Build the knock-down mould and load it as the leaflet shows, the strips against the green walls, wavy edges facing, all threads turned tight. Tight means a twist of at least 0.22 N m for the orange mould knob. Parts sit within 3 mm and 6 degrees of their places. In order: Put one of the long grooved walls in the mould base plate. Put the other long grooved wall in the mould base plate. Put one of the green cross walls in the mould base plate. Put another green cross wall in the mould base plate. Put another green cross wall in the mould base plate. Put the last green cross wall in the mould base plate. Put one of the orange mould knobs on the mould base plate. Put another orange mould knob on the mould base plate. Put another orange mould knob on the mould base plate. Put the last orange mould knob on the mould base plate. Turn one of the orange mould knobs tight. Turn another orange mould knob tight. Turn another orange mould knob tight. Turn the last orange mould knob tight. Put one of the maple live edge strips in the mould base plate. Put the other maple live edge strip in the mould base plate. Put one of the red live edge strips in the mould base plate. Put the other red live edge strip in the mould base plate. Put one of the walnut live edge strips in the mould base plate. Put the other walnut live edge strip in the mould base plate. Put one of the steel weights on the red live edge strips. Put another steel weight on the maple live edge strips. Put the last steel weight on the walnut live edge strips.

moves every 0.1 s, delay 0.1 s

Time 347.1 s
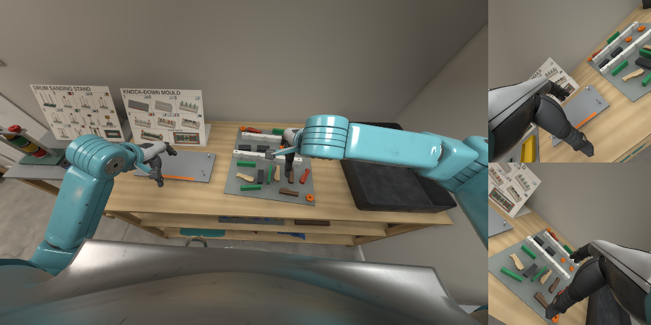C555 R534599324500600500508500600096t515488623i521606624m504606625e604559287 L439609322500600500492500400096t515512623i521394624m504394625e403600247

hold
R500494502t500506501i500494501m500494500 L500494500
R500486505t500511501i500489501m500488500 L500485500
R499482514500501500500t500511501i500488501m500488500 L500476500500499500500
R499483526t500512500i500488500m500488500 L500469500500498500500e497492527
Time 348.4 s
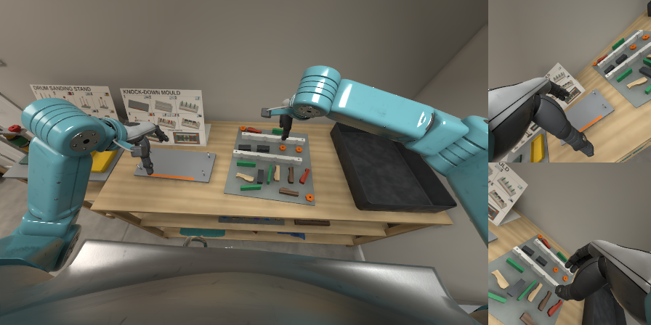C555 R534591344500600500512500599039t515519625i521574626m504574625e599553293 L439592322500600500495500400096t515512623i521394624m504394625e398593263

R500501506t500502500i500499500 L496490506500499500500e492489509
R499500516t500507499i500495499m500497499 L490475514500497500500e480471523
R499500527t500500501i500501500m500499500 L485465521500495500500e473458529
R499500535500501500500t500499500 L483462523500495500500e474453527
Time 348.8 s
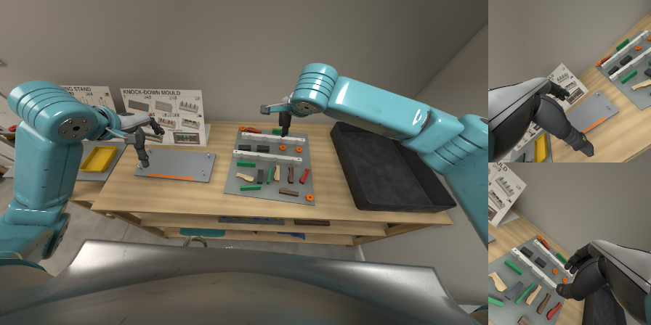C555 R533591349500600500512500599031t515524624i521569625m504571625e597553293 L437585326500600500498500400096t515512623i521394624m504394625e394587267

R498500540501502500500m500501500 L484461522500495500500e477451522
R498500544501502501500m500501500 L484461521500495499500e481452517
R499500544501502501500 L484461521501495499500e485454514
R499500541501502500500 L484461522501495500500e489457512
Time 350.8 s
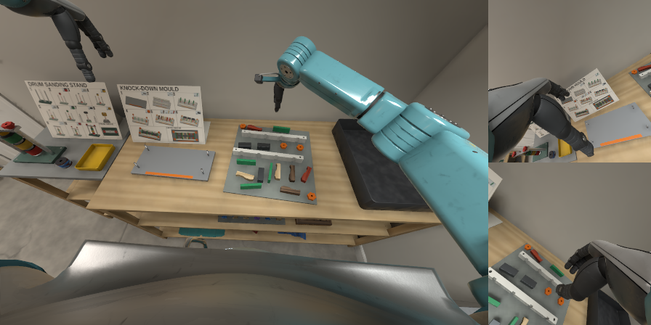C555 R533592379500600500515500599035t515522624i521572625m504572625e578552300 L419543349500600500517500402096t515512623i521394624m504394625e383539286

R500524500e498529500 L500524500e500524501
R500520500e499525501 L500520500e500521502
R500517500e500522502 L500517500e501519503
R500519500e500524502 L500519500e500520503
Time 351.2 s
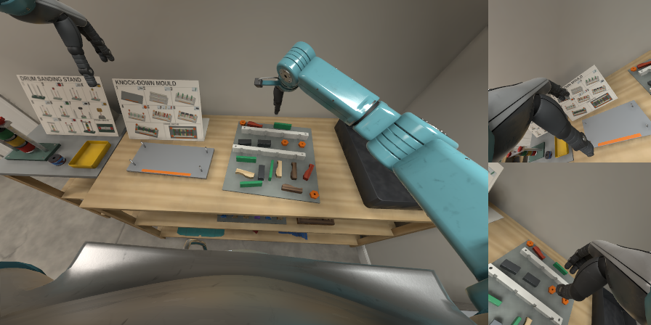C555 R532594378500600500515500599035t515522624i521572625m504572625e577556299 L419545348500600500517500402096t515512623i521394624m504394625e383542285

R500521501e499526502 L500521500e500522503
R500521500e499526502 L500520500e501522504
R500519500e500524502 L500519501e501521504
R500519500e500524502 L500519500499500500500e500521504
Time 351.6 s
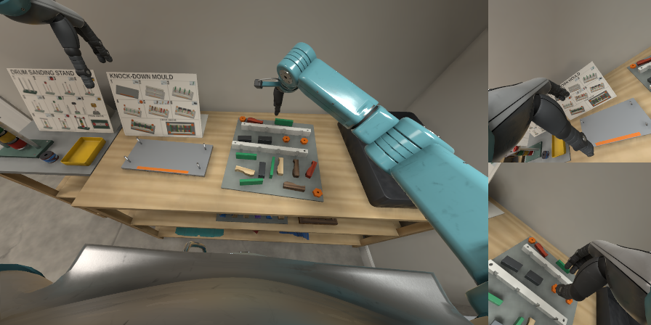C555 R532594376500600500515500599035t515522624i521572625m504572625e577558298 L419545346500600500517500402096t515512623i521394624m504394625e382542284

R500520500499501500500e500525503 L500519500e500521504
R500521500e500527503 L500521500e500523504
R500522501500500500500e500529503 L500523501e500525503
R500523500e500529502 L500523500e500525503
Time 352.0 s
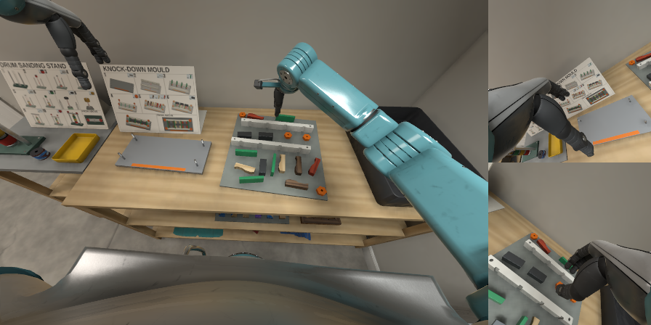C555 R532593374500600500516500599035t515522624i521572625m504572625e577560297 L419544344500600499517499402096t515512623i521394624m504394625e382542283

R500521500e500527502 L500521500e500523503
R500521500e500526502 L500521500e499522503
R500521500e500526503 L500520500e499522503
R500521500e500526503 L500520500e499522504
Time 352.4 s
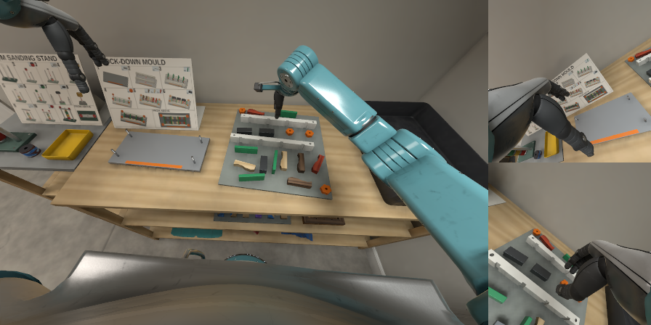C555 R532594371500600500516500599035t515522624i521572625m504572625e577563295 L418545342500600499517499402096t515512623i521394624m504394625e382543282

R500520500e500526503 L500520500e499522504
R500520500e500526503 L500520500e499522504
R499520500e500527503 L500521500e499521503
R500520500e499528503 L500520500e498520503
